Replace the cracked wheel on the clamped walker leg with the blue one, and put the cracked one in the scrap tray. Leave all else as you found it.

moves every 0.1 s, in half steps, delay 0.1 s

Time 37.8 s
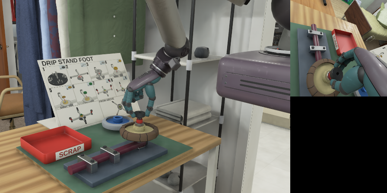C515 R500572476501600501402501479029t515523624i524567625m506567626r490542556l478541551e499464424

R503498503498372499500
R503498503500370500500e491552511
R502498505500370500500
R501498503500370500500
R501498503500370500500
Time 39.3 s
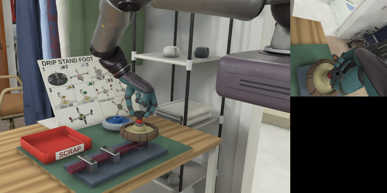C515 R500572476500600499599501511029t516524624i524567625m506568626r490542556l478541551e496484393

R502498501502370501500
R503498499502370501500t498516496i498493498m501493497r500501499
R503500499502374501500
R504500500502382501500
R504498500504400502500
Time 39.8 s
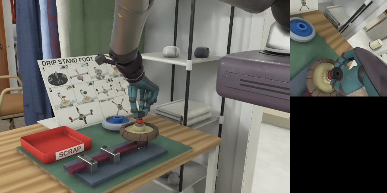C515 R500572476501600498543501590029t515524624i524567625m507568626r490542556l478541551e503471379

R504490500503436503500
R504486500503470503500
hold
hold
hold
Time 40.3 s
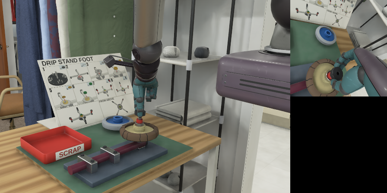C515 R500571476501600500497500600029t514524624i523567625m507569626r490543556l478541551e506449396

Rt501515496m499491497
hold
R504498502499506502500t502518496i499491498m499489497
R504496502499516502500t502518495m499489496
R504494502502530501500i499490497
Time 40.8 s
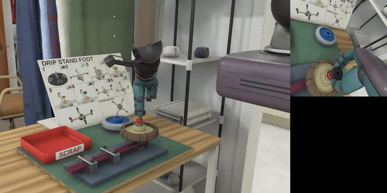C515 R500571476501600500497500600028t514525624i524568625m507569626r490543556l478541551e506449396

R504490502502548501500t501518495i498490497
R502484501502556501500
R502480501501540503500
R497478503501530503500
R492474510500548500500
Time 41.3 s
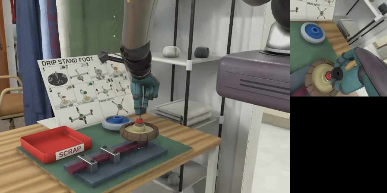C515 R500569476500600500528500596028t515525624i523567625m506568625r490543556l478541551e504465378

R483470515500578500500t500513497i499495499m500493498r500501500
R475478518500606500500m500492498
R472488521500620500500t500515496i499493498m500491497
R473496524498626499500t500517496i499492498m500490497
R475498524498628499500t501519495i499491498m500489496
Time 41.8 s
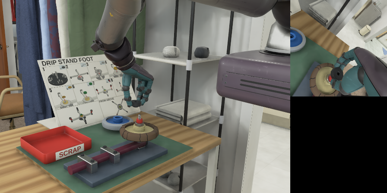C515 R496564479499600500578500562028t515525624i523567625m506569626r490543556l478541551e500480380

R475500524498628499500
R473500524498628499500
R473498524499628502500
R473498524499628502500
R474498522498626504500e520472646
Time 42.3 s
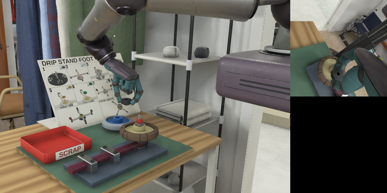C515 R489564484501600501595500468028t515525624i523567625m507568626r490543556l478541551e494486413

R473498524498626504500e530456638
R471498523498628504500e535454616
R471498523498630504500
R469500522498630504500
R469502524500628504500
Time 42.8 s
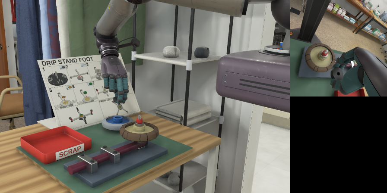C515 R482564489501600501526500403028t515525624i523567625m507568626r490543556l478541551e500479439

R469504524500628504500
R470508525501628503500
R470512525501630503500
R471518523501630503500
R471528523503630503500
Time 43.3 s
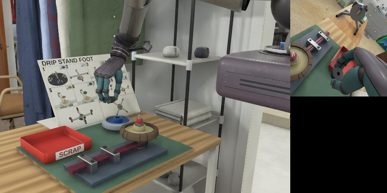C515 R475566494501600500433501426028t515525624i523567625m507568626r490543556l478541551e502471442

R473540524504628502500e486486449
R476564522502622501500e481510447
R479586520502604501500e480534459
R488610513502570501500e483562484
R498618506e487582505
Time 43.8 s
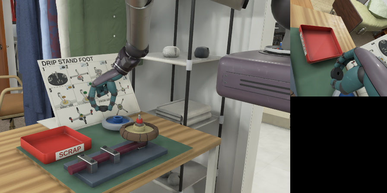C515 R468578499500600499401501511028t515525624i523567625m507569626r490543556l478541551e499470433

R503608503502512501500
R506588502
R504560500502502501500
R504536500t501515496i500494498m500491497
Rt501513497i500495499m500492498
